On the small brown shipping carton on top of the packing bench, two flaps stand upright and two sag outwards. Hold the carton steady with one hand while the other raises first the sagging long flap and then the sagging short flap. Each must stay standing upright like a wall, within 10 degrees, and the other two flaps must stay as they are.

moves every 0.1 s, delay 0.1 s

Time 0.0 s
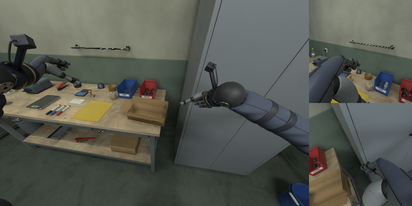C537 R542573357440566545574524563096t515488623i521606624m504606625r487607622l472604602e618564282 L416537355533563571563541434096t515512623i521394624m504394625r487393622l472396602e371578275

hold
R500502500 L500502500
R500507500e500507500 L500507500e500507500
R500514500e500515500 L500514500e500514500
R500521500e500520500 L500521500e501521500
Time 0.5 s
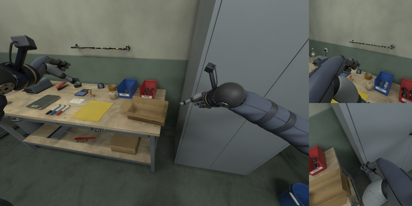C537 R542574357440566545573524563096t515488623i521606624m504606625r487607622l472604602e618563282 L416537355533563571563541434096t515512623i521394624m504394625r487393622l472396602e371578275

R500524500e501522499 L500525500e502526500
R500524500e501523499 L500524500e501525500
R500523500e500522499 L500523500e500523500
R500521500e500522500 L500521500e500521500
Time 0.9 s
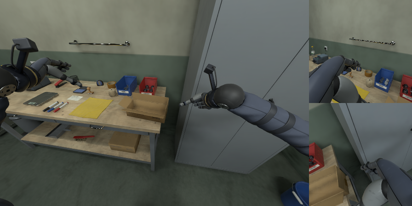C537 R542575357440566545573524563096t515488623i521606624m504606625r487607622l472604602e618565281 L416539355533563571563541434096t515512623i521394624m504394625r487393622l472396602e372581275

R501520500e500521500 L500520499e500520500
R500520500e500520500 L500519500e500519500
R500519499e500519500 L500520500e500519500
R500520499e500520500 L500520500e500520500
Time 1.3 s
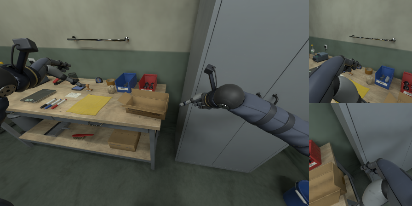C537 R542575357440566545574524563096t515488623i521606624m504606625r487607622l472604602e618564281 L416539355533563571563541434096t515512623i521394624m504394625r487393622l472396602e372580275

R500519500e500520500 L500519499e500519500
R500518500e500519500 L500518500e500518500
R500517500e500518500 L500518500e500517500
R500514500e500516501 L500514500e498513501
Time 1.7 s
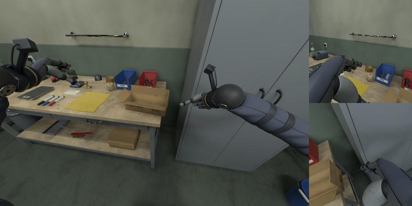C537 R542575357440566545573524563096t515488623i521606624m504606625r487607622l472604602e618565281 L416539355533563571563541434096t515512623i521394624m504394625r487393622l472396602e372581274

R500508500e500511501 L500507500e497506501
hold
hold
hold
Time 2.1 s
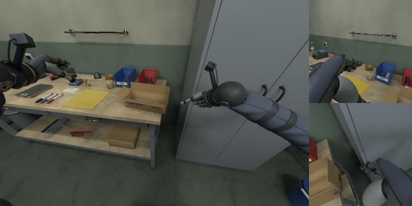C537 R542573357440566545574524563096t515488623i521606624m504606625r487607622l472604602e618564282 L416536355533563570563541434096t515512623i521394624m504394625r487393622l472396602e371578275

hold
R501497502495503504500t500501501i500499501m500498500r500498500l500499501 L503504500500502501500t500499500i500501500m500502500r500502500l500501501
R502493505489507509500t500510501i500490501m500490500r500490500l500493504 L505508500500505501500t500490501i500510501m500510500r500510500l500507504
R501490508484510514500t500512501i500487501m500488500r500488500l500492504 L506512501499508501500t500488501i500513501m500512500r500512500l500508504
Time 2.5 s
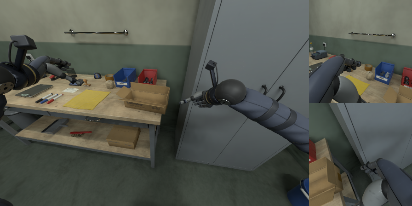C537 R542572358438565543575533558096t515491624i521602625m504603625r488603622l472602604e616563283 L417538355535563569561541432096t515509624i521398625m504397625r487397622l472398604e372581275

R500489509482513518500t500515501i500487500m500488500r500488500l501492504 L507514501499509502500t500485501i500513501m500512500r500512500l501508504
R500488510481516520500t500513500i500488500m500488500r500488500l501492503 L510516501499510503500t500497500i500501500m500501500l501506502
R500487510482518521500t500512500i500488500m500488500r500488500l500492503 L513518500499511504500t500488500i500506500m500503500r500506500l500506502
R499487510484519521500t500513500i500488500m500488500r500488500l500491502 L515519499499512504500t500497500i500502500m500504500r500503500l499500500
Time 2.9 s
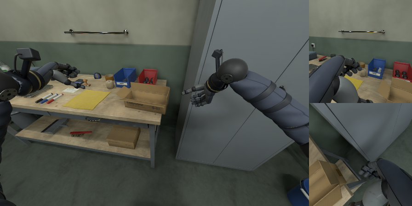C537 R542566362429557542569567527062t515509624i521584625m504586625r488586622l473591608e611561289 L421545355542566562548542423074t515496625i521408626m504406625r488409622l473408608e375588274

R497489510485520520500t500501500i500499500m500496500r500494500l500491501 L515520498499512504500i500504500r500503500l500502501
R496490510485522520500t500511499i500496500m500498500r500495500l500491500 L515520498499512505500t500498500m500501500
R495491511486523519500t500501500i500496500m500497500r500497500l500499500 L516519498499511505500t501483499i500508500m500503500
R493492511486524518500t500503500m500495500r500496500l500497500 L516519498499511506500t500501500i500501500m500502500
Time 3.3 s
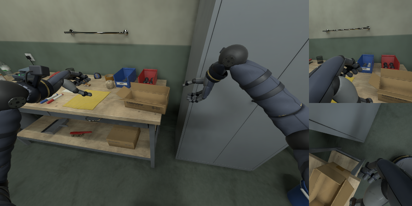C537 R541562366428547551552585495048t515517624i521579625m504581625r488579622l472580609e607560293 L427553354547569555533544416065t515492625i521412626m504410625r488412622l472409609e377594272

R492493511487525517500i500499500m500498500l500497500 L517519498499510506500
R491493511487526516500t501516497i500492499m500496499 L517519497499510506500
R491494511486526515500t500501500i500499500m500498500 L517519497499509506500
R490496511486526515500t500509498i500495499m500496499 L518518497499509506500
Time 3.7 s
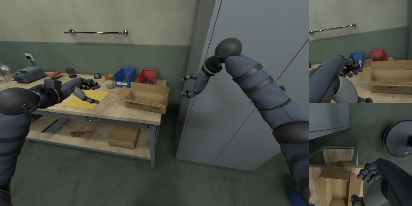C537 R537559372440542567522590463034t516525623i521572625m504576625r488576622l472578609e600559297 L434561353548574546516545412065t515493625i521413626m504412625r488412622l473410609e378597270

R489497512485526514500t499493501i500504500m500500501 L518518497499509506500
R489498512485526514500 L518518497500508506500
R489499512485526514500m500501500 L518518497500508507500
R489501513484526514500 L518518497500508507500
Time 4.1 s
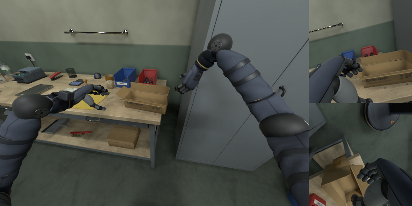C537 R533558378461549578479578440041t515520624i521575625m504575626r488576622l472578609e590557303 L443570351546580539498545411066t515494625i521413626m504412625r488412622l473410609e379598269

R489502513484525514500 L518518497500507507500
R489503513484525514500 L519518498500507507500
R489505513485525515500e487495505 L519518498500507508500e500498504
R489507513485525515500e489496504 L518518499500506509500e500495508
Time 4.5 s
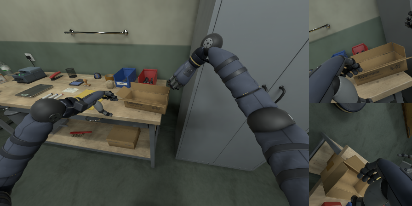C537 R529559383477560576446557438041t514519624i521575625m504575625r488576622l472578609e584556305 L450577350542584535486544411066t515494625i521413626m504412625r488412622l473410609e379598269

R490508514485526514500 L519518500500506509500
R491510514485526514500 L519518501500506509500
R491511514486526514500 L518518502500505509500
R491513513486527513500 L518518503500505510500
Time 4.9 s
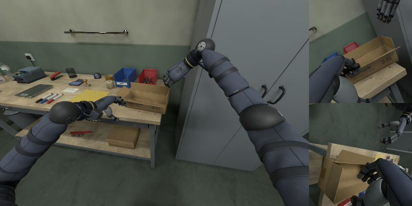C537 R525564389492575566413527459041t514519624i521575625m504575625r488576622l472578609e577555307 L458586351531590531471540413066t515494625i521413626m504412625r488412622l473410609e380596275

R492514513486527512500 L519518505500504510500
R493517513485527511500 L518517506501504510500
R493518513485527510500 L515516507501503510500
R494518513485527508500 L512514508500502510500
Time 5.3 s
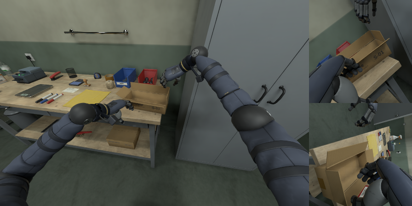C537 R522571394501586551401507489041t514519624i521575625m504575625r488576622l472578609e573556308 L465593353520593531461536415066t515494625i521413626m504412625r488412622l473410609e384598281

R495518512485526506500 L510511508500501508500
R497515509488521504500 L507508507501501506500
R498511506491515503500 L505506504501501505500
R500505503495508502500 L503503502
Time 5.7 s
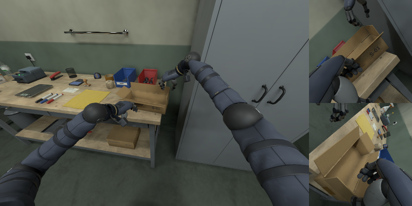C537 R521578397507595531403500523041t514519624i521575625m504575625r488576622l472578609e567555309 L468598356510595531456532416066t515494625i521413626m504412625r488412622l473410609e390600287

R500501501
L500500500
hold
R500501500t501504500i500497500m500497500r500496500l500497500
R500510500t501505500i500496500m500496500r500495500l500496500 L500501501
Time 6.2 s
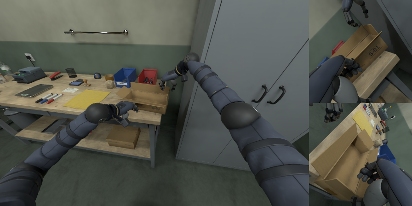C537 R521579398508596528404500527040t515520624i521575625m504575625r488575622l472577609e565555310 L468598356509595531455532416066t515494625i521413626m504412625r488412622l473410609e391600289

R500522501499500500500m500496500r500495500l500496500 L500503502
R500534502497500500500t500504500i500496500m500496500r500495500l500496500 L501505502
R500542502496500500500t500503500i500496500m500496500r500495500l500495500 L501506503
R500541501t500503500m500496500r500495500l500495500 L500507503
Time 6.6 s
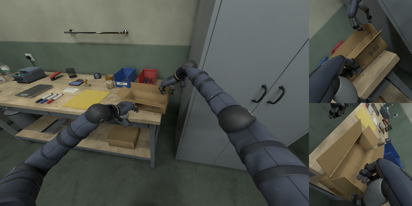C537 R521592399508597524404501527029t515525624i521569625m504569625r488568622l472571610e563560310 L469600357509595531455532416066t515494625i521413626m504412625r488412622l473410609e391601288

R500535500499500501500t500503500i500496500m500496500r500495500l500495500 L500507503
R501526499t500503500m500496500r500495500l500495500 L501507504
R501517500t500504500i500496500m500496500r500495500l500494500 L501508505
R500509500t500504500i500496500m500496500r500494500l500494500 L501509506500499500500
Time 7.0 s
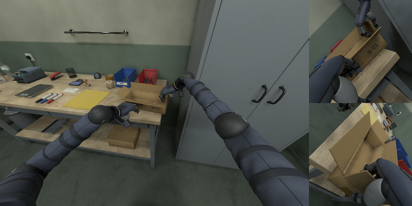C537 R521604399507597523404500527021t515529624i521565625m504564625r488562622l472565610e563566309 L469603359509595531455532416066t515494625i521413626m504412625r488412622l473410609e391602287

Rt500504500i500496500m500496500r500495500l501494500 L501509507
Rt499504500i500496500m500496500r500494500l501494500 L502508507
Rt499504500i500496500m500496500r500494500l500494500 L502508507
Rt500504500i500496500m500496500r500494500l500494500 L502507507
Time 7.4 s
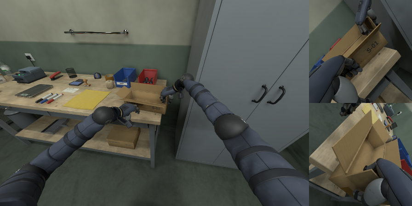C537 R521605399507597524404500527011t515534624i521560625m504559625r488555622l472557610e563567309 L469607362509595531456531416066t515494625i521413626m504412625r488412622l473410609e393603287

Rt500504500i500496500m500496500 L502505507
Rt500504500i500496500m500496500r500499499 L502503507
Rt500501500i500496500m500496500 L501503507
R500501500t500499500i500496500m500495500 L501502506
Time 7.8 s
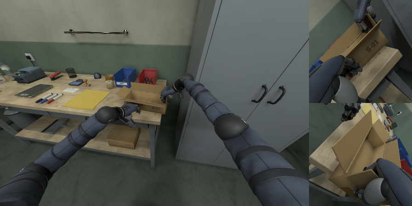C537 R521605399507597524404500527004t515536625i521556625m504555625r487552622l472553610e563567309 L470609365509595531456531416066t515494625i521413626m504412625r488412622l473410609e394604288

R499503500t500499500i500495500 L501501506
R498504500t500505499i500499500m500500499l500498500 L501500505
R498505500t501511497i500498498m500500499 L501500503
Rt502516495i500496498m500499499r500499500 L501500502
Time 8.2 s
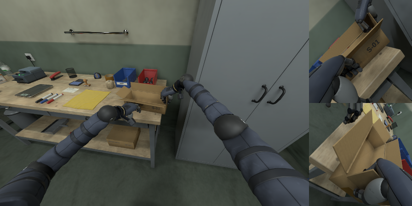C537 R520606399507597524404500527000t515537624i521552625m504552625r487552621l472552610e563567309 L470609368509595531456531416066t515494625i521413626m504412625r488412622l473410609e396604289

Ri499495498m500497499
Ri499494498r501498499
Rm500496498r501497499 L500501500
L500500500
R499502501r500498499e499496501 L500495504500500501500
